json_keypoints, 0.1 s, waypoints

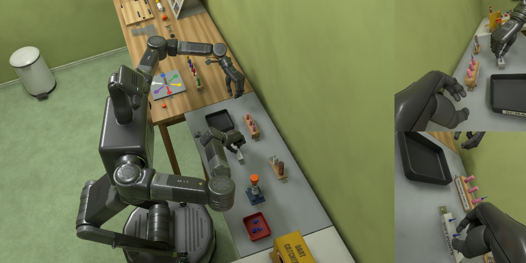R 434 77 30, 26 -10 -96, 58 81 7, 5, tips 15 33 124, 15 61 126, 6 44 74, -10 40 66, -21 39 59. L 452 367 78, -11 -41 -91, -72 66 -22, 20, tips 15 -30 124, 24 -65 126, 6 -64 125, -10 -40 66, -21 -39 60. Base. Camera 416 -1013 1466, -8 64 -76, 99 -3 -14
{"right": {"points": [402.4, 89.4, 145.1, 426.6, 67.0, 29.1, 440.9, 87.1, 30.8], "thumb": [14.5, 32.5, 124.3], "index": [15.4, 60.9, 125.8], "middle": [6.5, 43.7, 73.8], "ring": [-10.1, 40.2, 66.0], "little": [-21.1, 39.3, 59.5]}, "left": {"points": [464.5, 416.6, 186.5, 437.6, 380.7, 73.5, 466.0, 354.3, 82.1], "thumb": [14.7, -29.7, 123.9], "index": [23.6, -64.7, 125.6], "middle": [5.9, -64.3, 125.2], "ring": [-9.7, -40.3, 66.1], "little": [-21.0, -38.7, 59.9]}, "base": [0.0, 0.0, 0.000]}

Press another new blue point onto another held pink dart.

{"right": {"points": [402.5, 90.3, 144.9, 428.1, 69.0, 29.2, 439.7, 85.3, 30.5], "thumb": [15.5, 37.5, 124.3], "index": [16.3, 55.5, 125.7], "middle": [6.4, 43.8, 73.7], "ring": [-10.4, 40.2, 65.5], "little": [-20.8, 39.3, 59.5]}, "left": {"points": [464.6, 416.8, 186.4, 437.4, 380.9, 73.3, 466.2, 354.2, 82.0], "thumb": [14.3, -29.5, 124.0], "index": [23.6, -64.4, 124.7], "middle": [5.9, -64.2, 125.2], "ring": [-9.7, -40.4, 66.1], "little": [-20.7, -38.7, 59.9]}, "base": [-0.1, 0.1, 0.000]}
